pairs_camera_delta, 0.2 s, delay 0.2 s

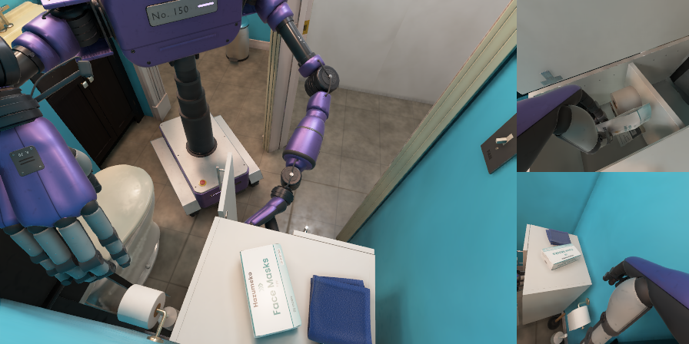R -331 105 573, -4 57 82, 52 72 -47, 168, tips 26 -18 216, 37 182 218, 7 183 219, -22 184 213, -49 181 180. L 26 339 997, 16 96 -24, 98 -13 13, 10, tips 27 -64 217, 37 -102 220, 7 -99 218, -22 -95 213, -48 -99 191. Camera 1186, 3 -57 -82

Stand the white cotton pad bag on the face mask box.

R: position x=+0 y=+0 z=+0 rotation rx=-0.1 ry=+0.1 rz=+0.0 | L: position x=+19 y=-77 z=+34 rotation rx=-0.3 ry=+0.8 rz=+1.3 grip=-10 thumb thumb_x=-1 thumb_y=-11 thumb_z=-3 index index_x=-1 index_y=+10 index_z=-3 middle middle_x=+1 middle_y=+2 middle_z=-1 ring ring_x=+1 ring_y=+2 ring_z=-1 little little_x=+0 little_y=+1 little_z=+0
